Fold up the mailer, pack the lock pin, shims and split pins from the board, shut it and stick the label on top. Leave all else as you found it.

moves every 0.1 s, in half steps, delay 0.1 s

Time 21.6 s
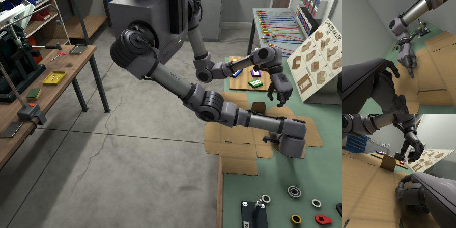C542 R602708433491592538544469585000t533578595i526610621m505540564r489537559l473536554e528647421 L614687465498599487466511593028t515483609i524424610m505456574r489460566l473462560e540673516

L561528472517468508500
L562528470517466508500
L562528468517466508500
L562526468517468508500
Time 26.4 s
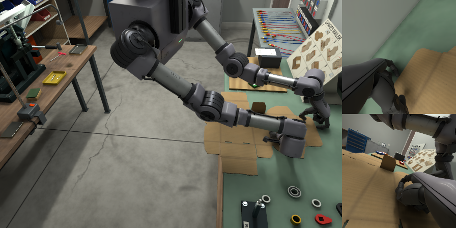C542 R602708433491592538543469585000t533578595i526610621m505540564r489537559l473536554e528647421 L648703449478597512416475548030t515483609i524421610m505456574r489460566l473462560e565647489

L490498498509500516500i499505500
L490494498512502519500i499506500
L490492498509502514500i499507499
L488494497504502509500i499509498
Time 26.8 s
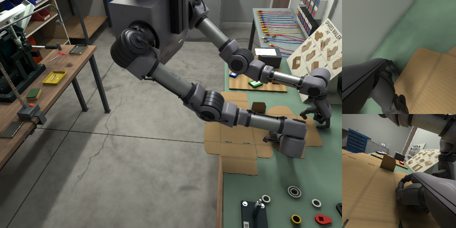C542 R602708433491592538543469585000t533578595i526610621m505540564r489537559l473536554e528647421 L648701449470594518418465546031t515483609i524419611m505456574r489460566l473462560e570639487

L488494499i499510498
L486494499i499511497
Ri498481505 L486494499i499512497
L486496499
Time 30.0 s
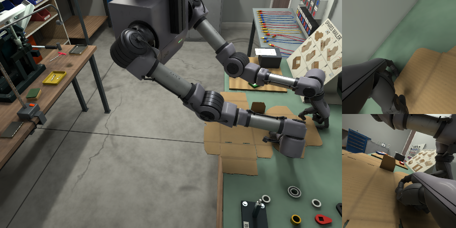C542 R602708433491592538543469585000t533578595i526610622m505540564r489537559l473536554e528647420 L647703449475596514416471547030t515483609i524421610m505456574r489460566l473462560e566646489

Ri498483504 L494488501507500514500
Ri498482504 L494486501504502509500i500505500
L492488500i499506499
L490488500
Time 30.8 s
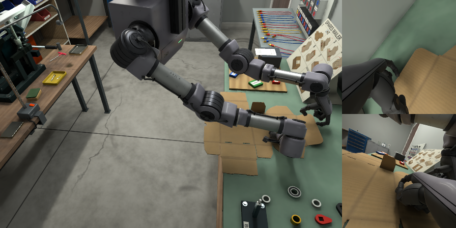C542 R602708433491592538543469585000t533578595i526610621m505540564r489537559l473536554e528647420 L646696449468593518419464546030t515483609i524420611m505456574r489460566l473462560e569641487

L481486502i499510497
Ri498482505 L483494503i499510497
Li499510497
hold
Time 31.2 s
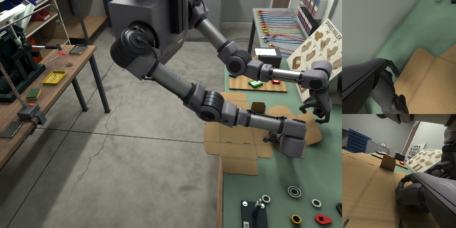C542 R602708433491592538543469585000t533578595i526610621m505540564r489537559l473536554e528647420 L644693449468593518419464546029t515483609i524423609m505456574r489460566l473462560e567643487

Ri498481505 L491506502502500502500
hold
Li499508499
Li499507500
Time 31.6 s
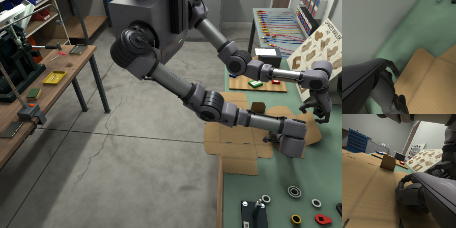C542 R602708433491592538543469585000t533578595i527611621m505540564r489537559l473536554e528647421 L644693449468593518419463545028t515483609i524425608m505456574r489460566l473462560e567642487

L491504504
L485498505500502500500
Ri498480505 L476492505498504498500
L470490508497508495500i499506499
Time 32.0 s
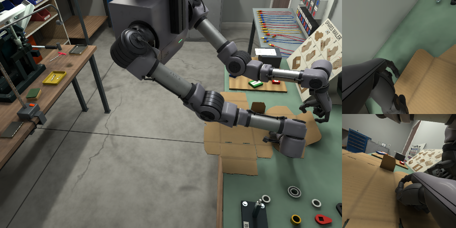C542 R602708433491592538543469585000t533578595i527611621m505540564r489537559l473536554e528647420 L644692449469593517419465546027t515483609i523425609m505456574r489460566l473462560e567643487

L469492510497508495500
L466494513497510495500i500504500
L464496515498510498500
L462498514502510502500i500503500
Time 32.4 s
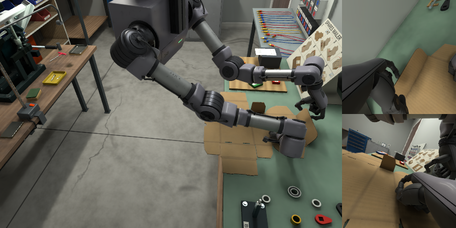C542 R602708433491592538543469585000t533578595i526610621m505540564r489537559l473536554e528647420 L639689451475595516420470552027t515483609i523427609m505456574r489460566l473462560e561650488

Ri498480506 L465500513503510505500i500502500
L467504511505510507500
L471508512505508507500i500501500
Ri498481505 L480508508503506505500
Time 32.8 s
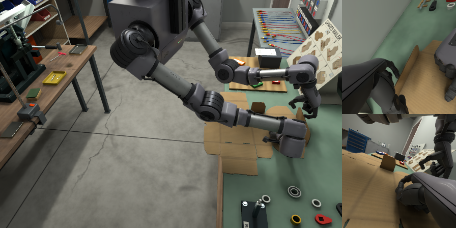C542 R602708433491592538543469585000t533578595i526610622m505540564r489537559l473536554e528647420 L632689453473594520425466556027t515483609i523426610m505456574r489460566l473462560e556654488

Ri498482505 Li500500499
hold
hold
L478506510505508505500i500500501
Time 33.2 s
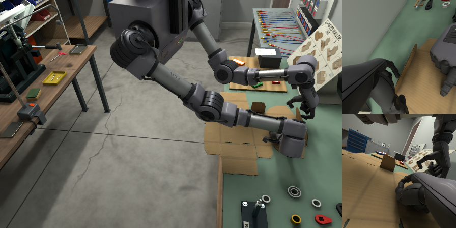C542 R602708433491592538543469585000t533578595i526611622m505540564r489537559l473536554e528647420 L631690454472594521426465557027t515483609i523425609m505456574r489460566l473462560e555654488

Ri498482504 L457512517510516510500i500500501
L448524522511520515500
L455530521511518515500
Ri498480504 L473522513509512508500
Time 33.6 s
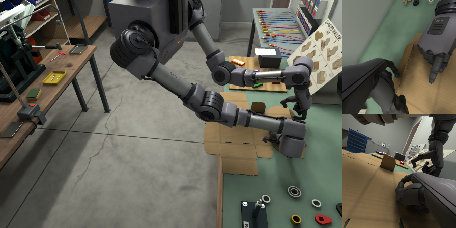C542 R602708433491592538543469585000t533578595i527611621m505540564r489537559l473536554e528647420 L623692457468590530435457562028t515483609i524424610m505456574r489460566l473462560e553656488

hold
L496504501
Ri498480505
hold
Ri498479505 Li500500501
hold
Li500499501
Li500499500
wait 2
Ri498479506 Li500498501
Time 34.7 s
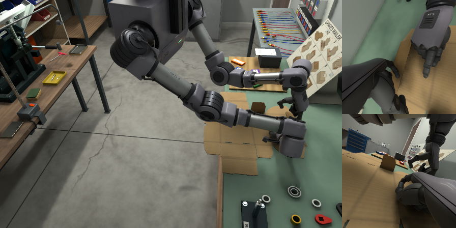C542 R602708433491592538543469585000t533578595i526610622m505540564r489537559l473536554e528647421 L621694458468589533438454563028t515483609i524425609m505456574r489460566l473462560e551657488

Ri498478506
Ri498479506
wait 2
Ri498480505
hold
Ri498481505
L500500500500498500500i500497501
L520486492493488494500
Ri498481504 L543472483488480487500
R495516497491500504500i498481504 L555462481487478485500
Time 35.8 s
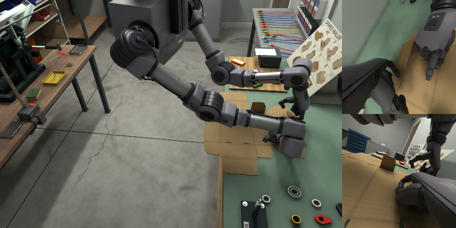C542 R602708433491592538543469585000t533578595i526610622m505540564r489537559l473536554e528647420 L624692457469590529433457561029t515483609i524423610m505456574r489460566l473462560e552656489

R497512497491496504500 L550458488488482487500
R497508495491496504500 L533440509493488492500i500501500
R497504495493496505500 L515422526498496498500i500502499
R489506496 L503442523
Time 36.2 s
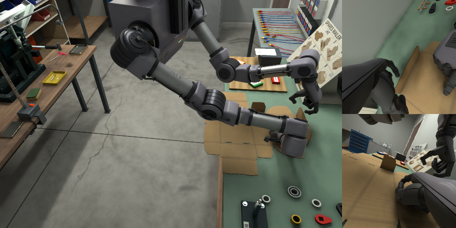C542 R602707433490592537541470586000t533578595i526608622m505540564r489537559l473536554e529645420 L633681456473594520424466555029t515483609i524422610m505456574r489460566l473462560e558653489

R482504496 L498478508500502500500
R479492502493500503500 L496500501
R485474505i499489503
R493458503i499494501
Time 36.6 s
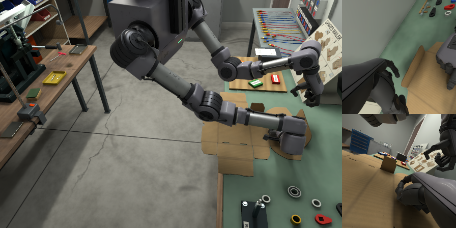C542 R600705433489593535541472587000t533578595i525597625m505540564r489537559l473536554e527648422 L633676458473594520424466556028t515483609i524424609m505456574r489460566l473462560e560652489

R499448494i501505499
R499444484i501513497
R498444481
R497464485i501509497
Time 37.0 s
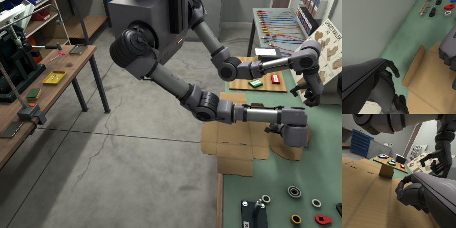C542 R599695432489593534541473587000t533578595i526603624m505540564r489537559l473536554e525650425 L633676459473594520425466556028t515483609i524424609m505456574r489460566l473462560e560652489

R499486494
Ri500503499
hold
hold
hold
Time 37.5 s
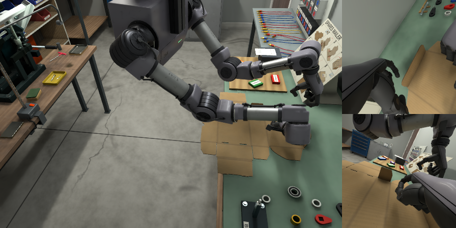C542 R599691430488593534541473587000t533578595i526610621m505540564r489537559l473536554e525650424 L633676459473594520425466556028t515483609i524424609m505456574r489460566l473462560e560652489

L500500498
L502500498
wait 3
B499499501
B494495507
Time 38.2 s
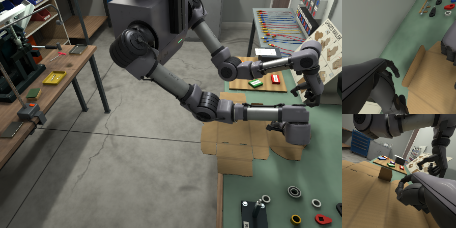C542 R599691430488593534541473587000t533578595i526610621m505540564r489537559l473536554e525650424 L634676458473594520425466556028t515483609i524424609m505456574r489460566l473462560e560651489

B485488519
B474478534
B464469547
B458463555
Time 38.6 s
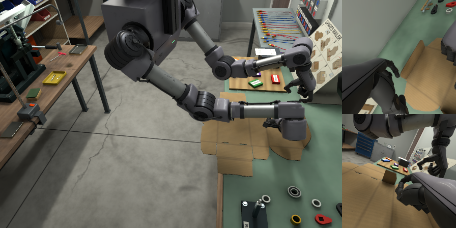C542 R592691438485593533533473590000t533578595i526610621m505540564r489537559l473536554e518650425 L624676469471594518420466549028t515483609i524424609m505456574r489460566l473462560e547651494

B454459561
L500500498 B453457564
B453457564
B457461558
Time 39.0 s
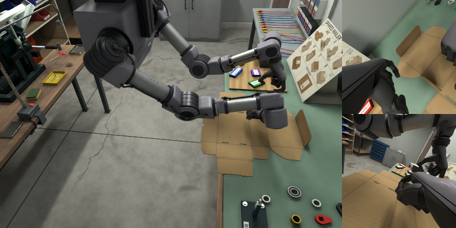C542 R573692452479593530516474595000t533578595i526610621m505540564r489537559l473536554e504650426 L599676488468594512412466534028t515483609i524424609m505456574r489460566l473462560e520651498

B463467549
B472475537
B481484525
B492493511
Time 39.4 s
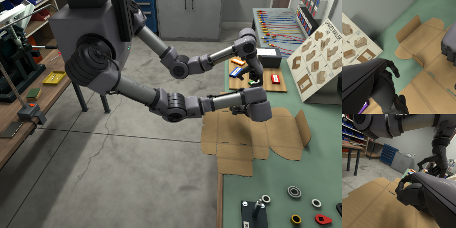C542 R560692458476593527506474596000t533578595i526610621m505540564r489537559l473536554e494650425 L581677497467594508409466524028t515483609i524424609m505456574r489460566l473462560e502651499

hold
hold
hold
hold
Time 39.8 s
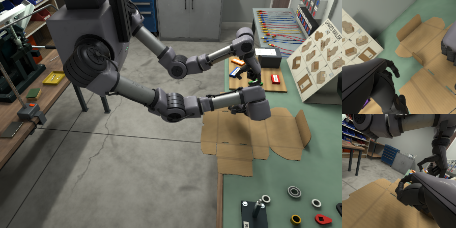C542 R560691459476593527505473596000t533578595i526610621m505540564r489537559l473536554e494650425 L582676498467594509409466524028t515483609i524424609m505456574r489460566l473462560e502651499

hold
hold
hold
Lt513492503i501492504m500500505r500500501
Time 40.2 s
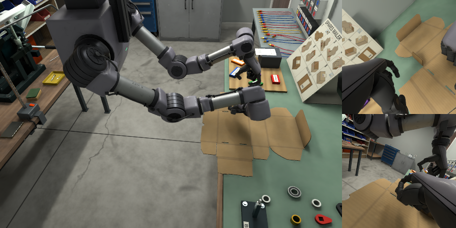C542 R560691459476593527505473596000t533578595i526610621m505540564r489537559l473536554e494650425 L582676498467594509409466524028t515483609i524424609m505456574r489460566l473462560e502651499

Lt538472501i503471507m500489532r500501516l500501506
Lt548451489i505447496m500446550r499474547l499492528
Lt534437472i505450486m500403527r494423546l492456543
Lt506441465m500406491r492403514l484420520
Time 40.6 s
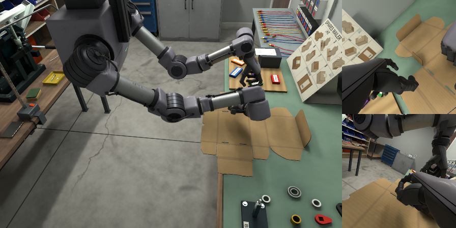C542 R560691459476593527505473596000t533578595i526610621m505540564r489537559l473536554e494650425 L581676498467594509409466523030t563447606i528379613m505424623r489449605l473460581e502651499

Lt489462476i502486489r493430486l485431497
Lt486483489i501496496m500489492
Lt493497501i500503503m500509507r499491492l498491492
Lt494506509i499512511m500550522r502522513l501503503
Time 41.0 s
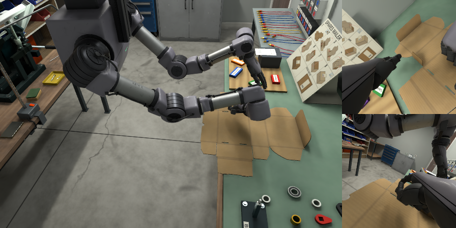C542 R560691459476593527505473596000t533578595i526610621m505540564r489537559l473536554e494650425 L581676498467594509409466524026t558398576i530360600m505354609r480360603l457383590e502651499

Lt490514515i497523518m500594498r507577512l509542515
Lt481519515i497525516m500591456r508599473l516576493
Lt481514509i498517510m500552442r505568444l514569459
Lt486508504i499508504r501522448
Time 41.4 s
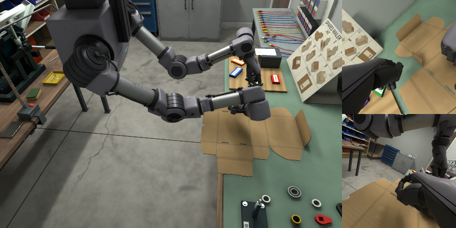C542 R560691459476593527505473596000t533578595i526610621m505540564r489537559l473536554e494650425 L581676498467594509409466523000t543414592i527385619m505457590r489456596l471448595e502651499

Lt495506502l501505473
Lt497504502m500500494
R500500498 L496502501498502498500m500499495r500500498l500499496
R503506486501502496500 L478514508492508488500
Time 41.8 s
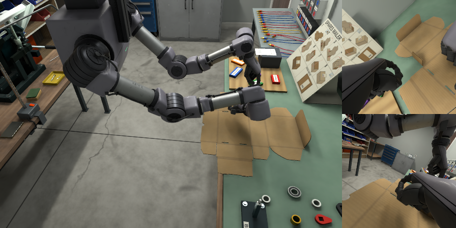C542 R560691459476593527505473596000t533578595i526610621m505540564r489537559l473536554e494650425 L581676498467594508409466524000t534422595i527389621m505460566r489463559l473464556e502651499

R503510474501504494500 L456526515486514479500t500500499l500500499
R503514468502506492500 L437534515482518472500
R503514466502506492500 L432532510480520469500t500500499
R506514464502506492500 L429530505482518470500
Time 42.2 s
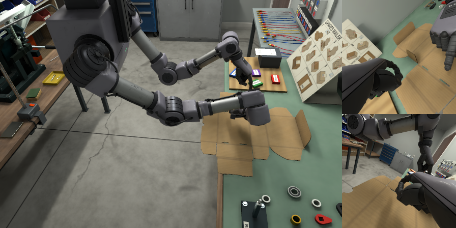C542 R561693454481594529507472596000t533578595i526610621m505540564r489537559l473536554e493652422 L573681500484599501408484536000t533422595i526389621m505460564r489463559l473464555e490662502

R508512465502506492500 L424528500482518472500
R507514467502506492500 L419530497482518472500
R505514468502506492500 L415530494482518470500
R505514468502506490500 L412532491482518470500
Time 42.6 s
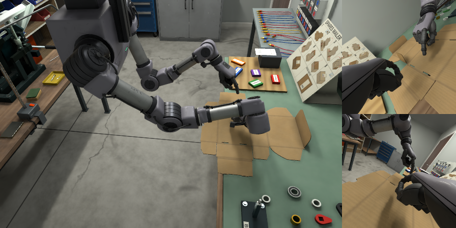C542 R563697446488594531510470595000t533578595i526610621m505540564r489537559l473536554e490656416 L555688499508599488414513549000t533422595i526389621m505460564r489463559l473464555e459676510

R507512467502504490500 L411534487482518470500
R508514465502506492500 L411540487482516468500
R507514467502506492500 L411544485482516468500
R505514466502506492500 L411550485482518468500
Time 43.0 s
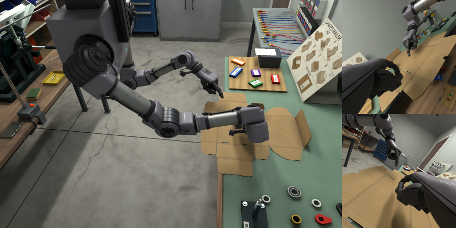C542 R565699440495595532511469594000t533578595i526610621m505540564r489537559l473536554e489657412 L540694496526594476424535555000t533422595i526389621m505460564r489463559l473464555e437678516

R505512468502506492500 L418554482482518470500
R507512469502506492500 L428560481482518468500
R506512471502504492500 L438564476482518468500
R506512473502504492500 L452568475482518468500
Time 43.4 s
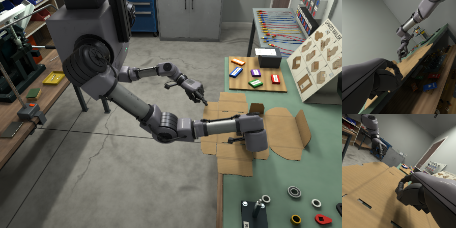C542 R566702433501594534513467593000t533578595i526610621m505540564r489537559l473536554e487659407 L524705491542582462442557559000t533422595i526390621m505460564r489463559l473464555e413673527

R505512478501504494500 L469568473482516468500
R504520489 L496564471482516468500
R503530495 L522560466482518468500
R502534500 L555542465484518470500
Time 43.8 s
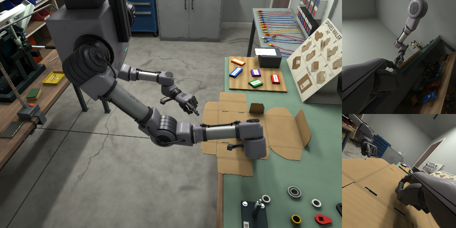C542 R567706430505594534514466593000t533578595i526610621m505540564r489537559l473536554e487659404 L521719484555563446467576556000t533422595i526390621m505460564r489463559l473464555e416672538

R502534500 L571528464485516472500
R500524500 L555514473490510481500
hold
Rt500497503i499495502 L498502502
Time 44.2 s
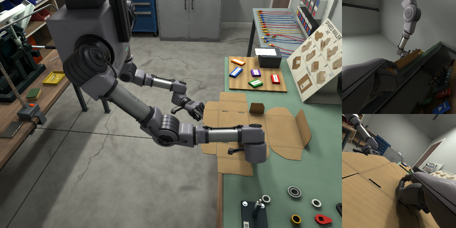C542 R568709429505593535513464592000t533581592i527616619m505540564r489537559l473536554e487658403 L531723478559551438481584552000t533422595i526390621m505460564r489463559l473464555e431676534

Rt500496504i499494503
R495516503i499493503
Rt500495505i499492503
Rt500495506i499491503
Rt500494507i499491504 L497498503
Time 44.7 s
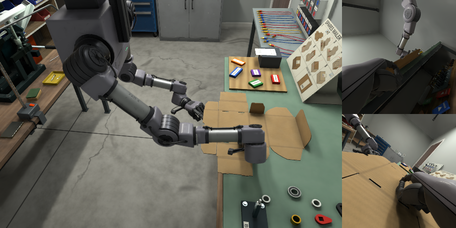C542 R568709429505593536513464592000t532581591i527616619m505540564r489537559l473536554e488658403 L531723479559552438481583552000t533422595i526390621m505460564r489463559l473464555e432677534

hold
Rt500493507i499490504
Rt500493507i499488504
Rt500493508i499487505
Rt500493508i499487505 L499494504
R494518501i499487505 L501482506502502502500
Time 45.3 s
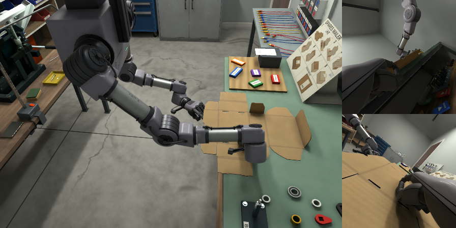C542 R568709430505593536513464592000t533579593i527614620m505540564r489537559l473536554e488658403 L531722479559552438481583552000t533422595i526390621m505460564r489463559l473464555e432676534

R494518501t500493507i499486505 L499472506503502505500
L495468505505502507500
Rt500493507i499486504 L493466503504500509500
L497462503506500511500
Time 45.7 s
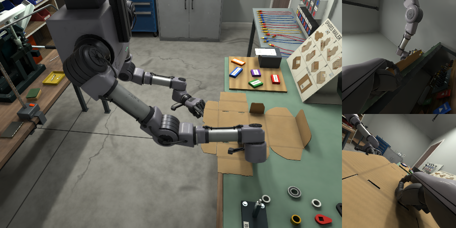C542 R568709430505593536513463592000t533578594i527613621m505540564r489537559l473536554e488658403 L531718480557555438480582554000t533422595i526391622m505460564r489463559l473464555e429676536

Ri498485504 L504458501507500514500
L511446498509500516500i500496498
Ri498485504 L521440496510500519500
Rt501494506 L534442495511500523500i501494498
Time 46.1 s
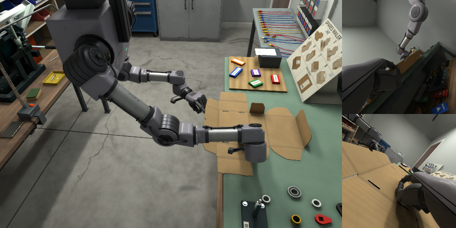C542 R568708430505593536513463592000t533578595i527612621m505540564r489537559l473536554e488658403 L531710480551563441472576558000t533422595i526394623m505460564r489463559l473464555e425675535

Ri498484505 L544450495513502523500
Rt501494505 L550460494515504524500i501493497
L552470495518508522500i501491497
L554480495522512521500
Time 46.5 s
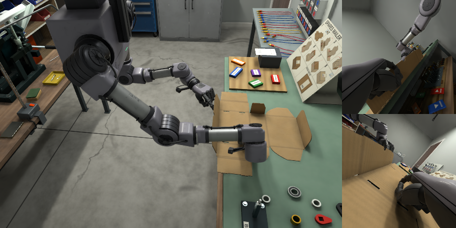C542 R568708430505593536513463592000t533577595i527611621m505540564r489537559l473536554e488658403 L539700480539576447462565566000t533422595i526395623m505460564r489463559l473464555e432678528

Rt500495505 L553488499527516518500i501491497
Ri498484505 L549494498527518518500i501493497
Ri498483505 L541500499525516516500i501494497
L533504497522512513500
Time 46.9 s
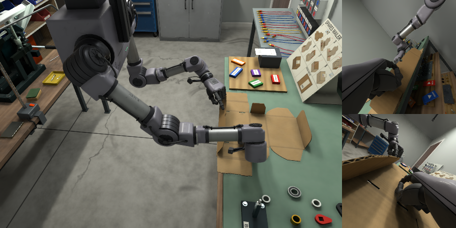C542 R568708430505593536514463592000t533577595i527611621m505540564r489537559l473536554e488658403 L549698480523588458463548580000t533422595i527387620m505460564r489463559l473464555e451678522

L523504497514508509500i500498499
Rt500496505i498483504 L509504498507504506500
hold
Li500501500
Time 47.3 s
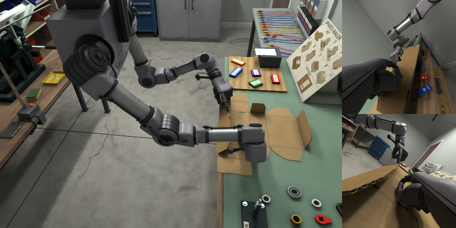C542 R568708430505593537514463592000t533577595i527611621m505540564r489537559l473536554e488658403 L554698480514593466466537586000t533422595i527384619m505460564r489463559l473464555e462676518

Rt500496504
Li500502501
Ri498483505 L498504500502500500500i499505502
Ri498482505 Li499506503
Rt500497504 Li499507503
Rt500497503 Li500505502
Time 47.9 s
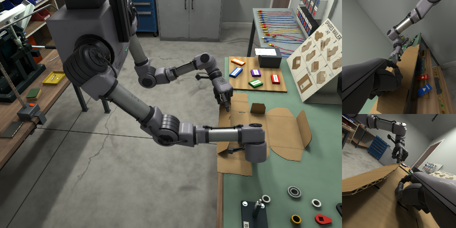C542 R568708430505593537514463592000t533577595i527611621m505540564r489537559l473536554e488658403 L554698480515593466466537587000t533422595i527385619m505460564r489463559l473464555e462676518

Li499506502
Li499506503
Ri498481505 Li499506503
Li499507503
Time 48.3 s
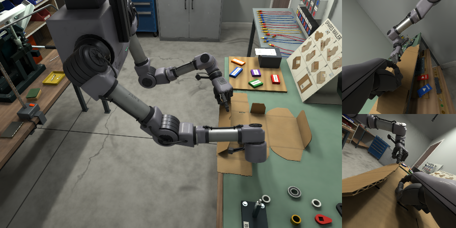C542 R568708430505593537514463592000t533578595i527611621m505540564r489537559l473536554e488658403 L554698480515593466466537587000t533422595i527387620m505460564r489463559l473464555e462676518

Li499506502
L487504501495496497500i499506502
Rt499497503 L469502502485488493500
Ri498480505 L453504502476482487500
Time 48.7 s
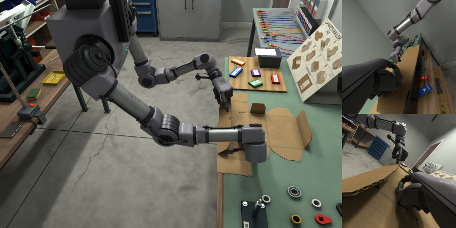C542 R568708430505593537513463592000t533578595i527611621m505540564r489537559l473536554e488658403 L553698480517592464465540585000t533422595i526391622m505460564r489463559l473464555e457677520

L447506501473480484500
L445510500473482482500i500502500
L443516500474484480500
L443522508480488479500i500500499
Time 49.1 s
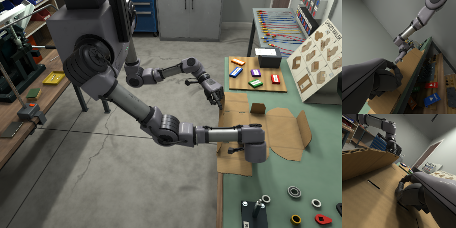C542 R568708430505593537514463592000t532578594i527611621m505540564r489537559l473536554e488658403 L543698480532581451461559571000t533422595i526394623m505460564r489463559l473464555e437678526

Ri498479505 L450526522490498481500i500497499
L470522536504510482500i500496499
Rt500497503 L496512546515518487500
L514504550523524489500i500498500
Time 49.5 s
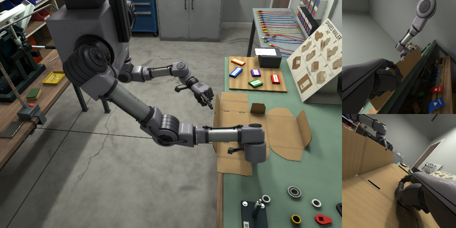C542 R568708430505593537514463592000t532578595i527611621m505540564r489537559l473536554e488658403 L535702483542574447468566568000t533422595i526392622m505460564r489463559l473464555e430676534

Rt500498503 L520504549526526491500i500499500
Ri498479505 L523502546526526491500
Rt500498503 L524502540524526491500
L525502538525526489500
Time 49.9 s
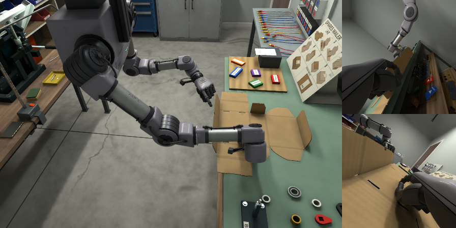C542 R568708430505593537514463592000t532578595i527611621m505540564r489537559l473536554e488658403 L539703494539579453486555582000t533422595i526390622m505460564r489463559l473464555e439674546

L523500534527526489500
L524500532526526491500
L526500530526526491500
Ri498478505 L524500530524526491500
